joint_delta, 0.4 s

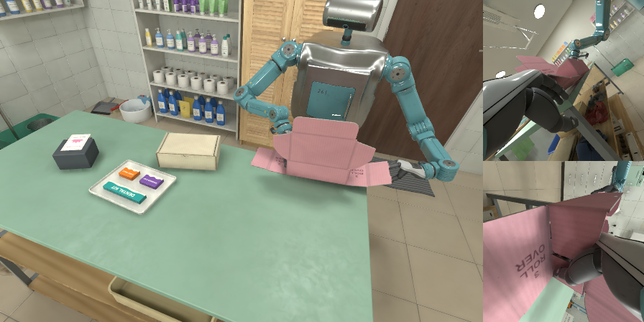R joints 50 37 -54 112 43 -50 -59, 560 -81 803, 77 1 -64, -14 98 -16, 0, tips 16 38 124, 21 51 126, 2 48 122. L joints 11 38 10 86 117 -82 -88, 442 292 778, 22 -65 -73, -23 69 -68, 40, tips 15 -19 124, 21 -74 125, 4 -74 125. Torso joints 208. Base. Camera 1382 25 1465, -73 -28 -63, -38 92 3

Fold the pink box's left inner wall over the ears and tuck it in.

R491497495488485513494500t505539478i498472484m502493495 L523523496610490543627501t500500500i500499500m500499500 B500500500
